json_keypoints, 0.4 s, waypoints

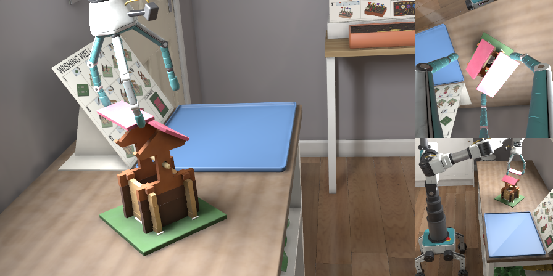R 650 -9 1052, -12 -14 -98, 70 69 -18, 140, tips 0 -76 200, 67 38 200, -66 38 199. Base. Camera 315 948 1383, 20 -90 -38, -98 -18 -10
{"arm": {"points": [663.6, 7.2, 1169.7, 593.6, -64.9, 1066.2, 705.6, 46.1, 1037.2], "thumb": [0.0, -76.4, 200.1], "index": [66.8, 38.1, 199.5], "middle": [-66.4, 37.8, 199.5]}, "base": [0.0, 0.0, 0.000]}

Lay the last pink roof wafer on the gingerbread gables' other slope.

{"arm": {"points": [661.0, 6.2, 1149.5, 596.0, -60.7, 1044.6, 697.6, 40.0, 1018.3], "thumb": [0.0, -76.6, 200.0], "index": [59.9, 37.2, 200.5], "middle": [-59.8, 36.9, 199.6]}, "base": [0.0, 0.1, 0.000]}
